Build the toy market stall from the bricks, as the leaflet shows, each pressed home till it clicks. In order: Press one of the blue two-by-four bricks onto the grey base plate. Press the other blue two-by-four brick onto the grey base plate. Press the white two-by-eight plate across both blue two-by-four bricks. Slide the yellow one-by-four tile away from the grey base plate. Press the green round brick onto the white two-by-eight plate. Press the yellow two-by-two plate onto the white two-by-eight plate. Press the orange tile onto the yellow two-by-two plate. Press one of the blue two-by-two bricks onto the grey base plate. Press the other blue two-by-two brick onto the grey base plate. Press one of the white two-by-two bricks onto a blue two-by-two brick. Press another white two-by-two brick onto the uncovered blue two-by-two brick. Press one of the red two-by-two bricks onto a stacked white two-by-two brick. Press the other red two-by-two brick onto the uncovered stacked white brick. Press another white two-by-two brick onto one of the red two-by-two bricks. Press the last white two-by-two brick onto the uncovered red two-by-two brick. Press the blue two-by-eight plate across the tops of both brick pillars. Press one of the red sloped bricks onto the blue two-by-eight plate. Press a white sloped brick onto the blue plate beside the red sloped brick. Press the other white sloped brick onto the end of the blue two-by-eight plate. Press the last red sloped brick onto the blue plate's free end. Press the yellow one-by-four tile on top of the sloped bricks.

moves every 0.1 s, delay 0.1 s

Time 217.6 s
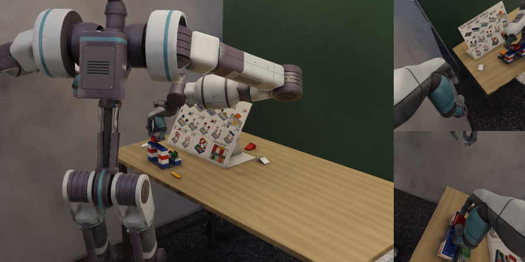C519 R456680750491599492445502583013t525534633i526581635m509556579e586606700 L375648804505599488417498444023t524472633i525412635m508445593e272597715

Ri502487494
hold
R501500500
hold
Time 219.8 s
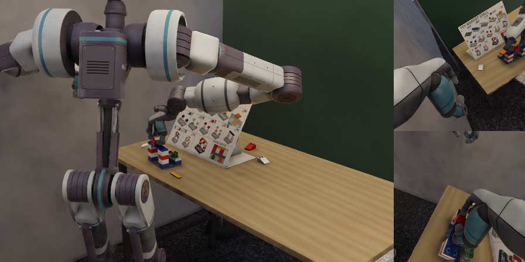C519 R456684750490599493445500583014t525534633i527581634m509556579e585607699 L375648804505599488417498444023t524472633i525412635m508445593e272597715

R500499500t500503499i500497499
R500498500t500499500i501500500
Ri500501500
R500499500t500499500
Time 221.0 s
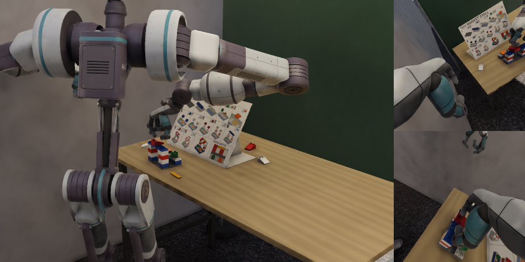C519 R460676744492599492433501574019t525531633i525585635m509554586e590599695 L374648805505599488417498444023t524472633i525412635m508445593e272597715

R521508484499480500500m500501504
R521509484499480500500
R521511484499480500500
R521511484499480500500
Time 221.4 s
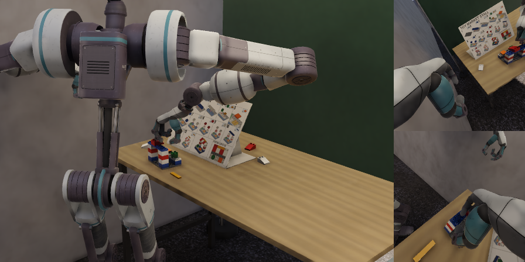C519 R470680736495599490412501548019t525531633i525585635m509555593e595588690 L374648805505599488417498444023t524472633i525412635m508445593e272597715

R521511484499480500500
R521511484499480500500
R520511483499480499500
R521511483499480499500e501493500
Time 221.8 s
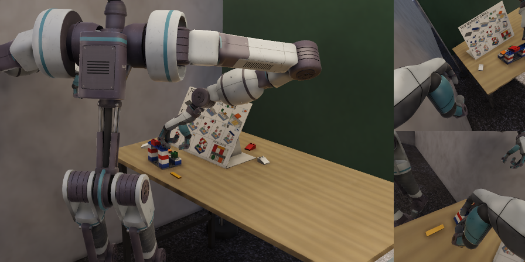C519 R479684729498599489402501521019t525531633i525585635m509555593e597582687 L375648805505599488417498444023t524472633i525412635m508445593e272597715

R521511483499480499500
R521511484499480499500
R521511484499479499500
R520512483499479500500
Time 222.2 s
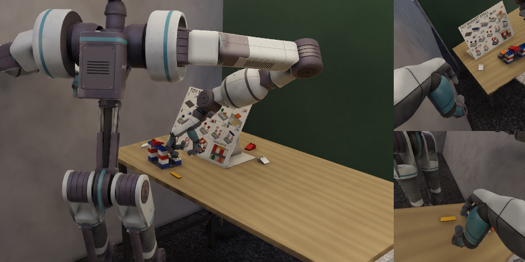C519 R487689722502599489400502492019t525531633i525585635m509555593e598580685 L375648805505599488417498444023t524472633i525412635m508445593e272597715

R520512483499480500500
R521511483499480499500
R522511483499480499500e499499503
R525513480499480499500e500498500
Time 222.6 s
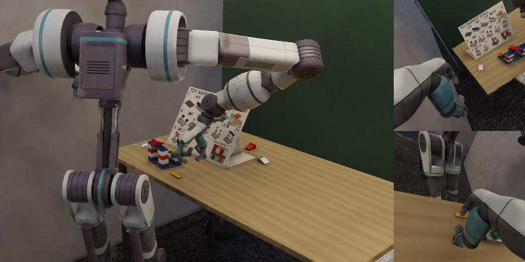C519 R496693715505599490407501464019t525531633i525585635m509555593e598581684 L375648805505599488417498444023t524472633i525412635m508445593e272597715

R530516476499482499500e502499492
R536518471499488499500e506500475
R542518468e509500457
R547512468500499499500e509495447
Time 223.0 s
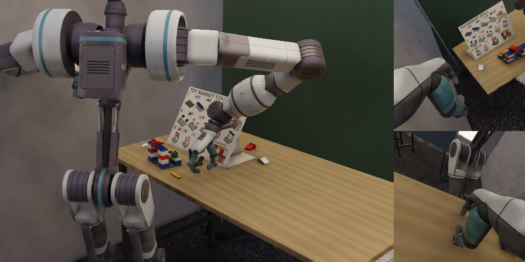C519 R510700704508599491417501445019t525531633i525585635m509555593e599581679 L374648805505599488417498444023t524472633i525412635m508445593e272597715

R549503471
R548486481
R545473492
R542467507
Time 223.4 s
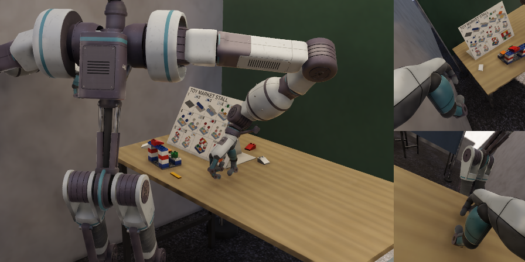C519 R527700695508599491417502445019t525531633i525585635m509555593e603576655 L375648804505599488417498444023t524472633i525412635m508445593e272597715

R540469520
R538478534
R535489544
R532499550
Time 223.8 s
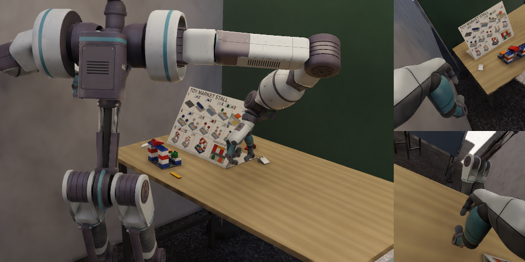C519 R546687704508599491417502445019t525531633i525585635m509555593e603571644 L374648804505599488417498444023t524472633i525412635m508445593e272597715

R529503552
R528505552e499504543
R527505551e497503544
R528505551e496503542
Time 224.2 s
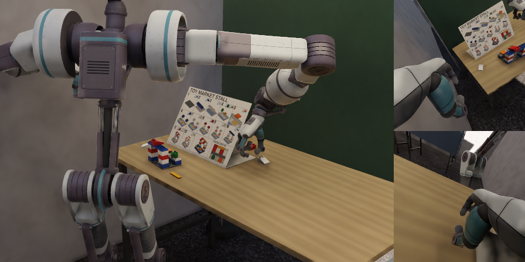C519 R559689725508599490417501445019t525531633i525585635m509555593e603573659 L375648805505599488417498444023t524472633i525412635m508445593e272597715

R527506551
R528507551
R527506551
R526507551e487508544
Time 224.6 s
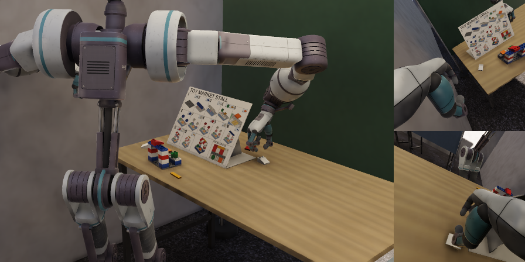C519 R571691747508599490417501445019t525531633i525585635m509555593e600576677 L375648805505599488417498444023t524472633i525412635m508445593e272597715

R522507547e486508543
R505505525
R487506500
R482502489
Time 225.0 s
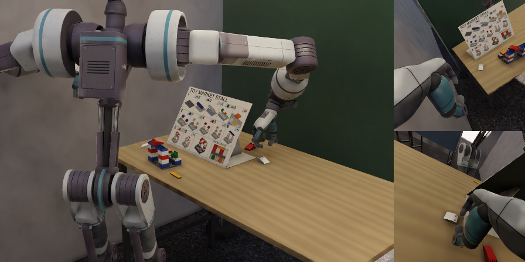C519 R577693762508599490417501445019t525531633i525585635m509555593e596579693 L375648805505599488417497444023t524472633i525412635m508445593e272597715

R487500488
R494500492
hold
hold
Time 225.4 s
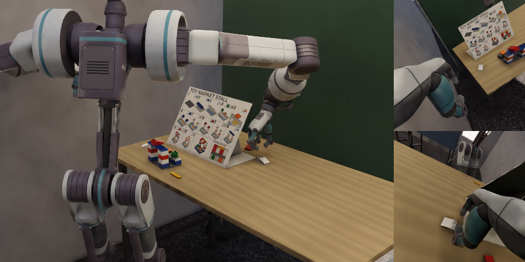C519 R572694757509599491417503445019t525531633i525585635m509555593e597579690 L374648804505599488417498444023t524472633i525412635m508445593e272597715

hold
hold
hold
hold
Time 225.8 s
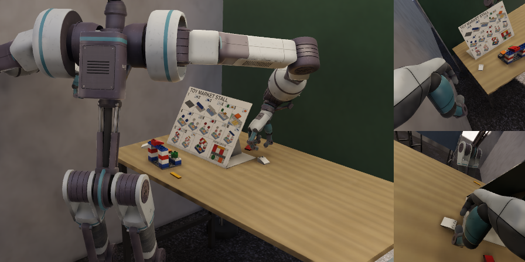C519 R572694758509599491417502445019t525531633i525585635m509555593e597579690 L375648805505599488417498444023t524472633i525412635m508445593e272597715

hold
R501504498t499501500i500498500
R501508495t499505500i500495500
R501515493
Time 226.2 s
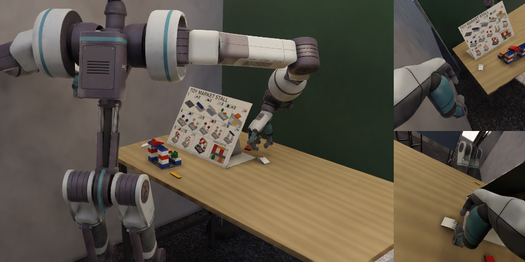C519 R572695757509599491417502445018t524531633i525584635m509555593e597579690 L375648805505599488417498444023t524472633i525412635m508445593e272597715

R501520494t500504500
R501519496t501500500i500500501e498505505
R501513499i500498499m500500499
R500506501t500498500i500499500m499500500
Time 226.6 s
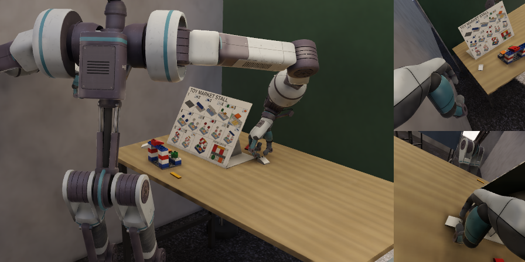C519 R572702755509599491417502445012t524535633i526581636m509555593e596582691 L375648804505599488417498444023t524472633i525412635m508445593e272597715

Rt500499500
Rt500503499i501497499m500500499
Rt500501500i500499500m500500501
Rt500504500i501496500m500500501
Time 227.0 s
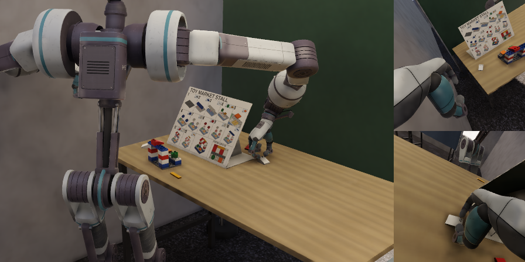C519 R572703755509599491417502445010t525536633i527578635m508555592e596582692 L374648805505599488417498444023t524472633i525412635m508445593e272597715

Rt500504501i500496501
Ri500495500
Rt500501499i500498499m500500499
Rt500504497i501495496m500500497
Rt501508496i502492495m500499496
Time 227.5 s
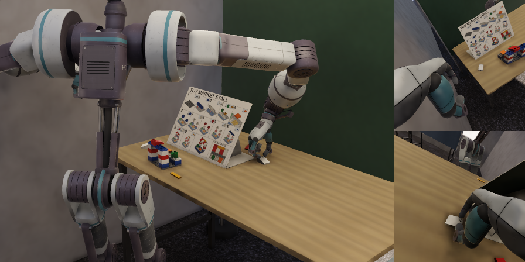C519 R572703755509599491417502445008t524537634i526577636m508555593e596582692 L375648805505599488417498444023t524472633i525412635m508445593e272597715

Rt501510496i502492496m500500496
Rt501511496i502491496m500500496
Rm500500496
Ri501490496m500500496
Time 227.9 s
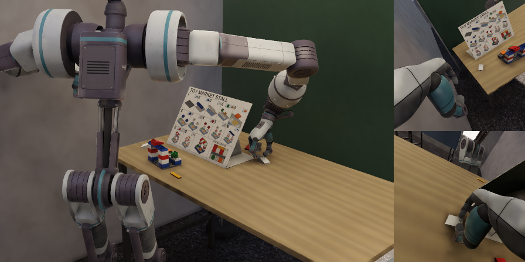C519 R572703755509599491417502445008t524537633i527576635m508555588e596582692 L375648805505599488417498444023t524472633i525412635m508445593e272597715

Rm500500496
hold
Rm501500496
R500495500
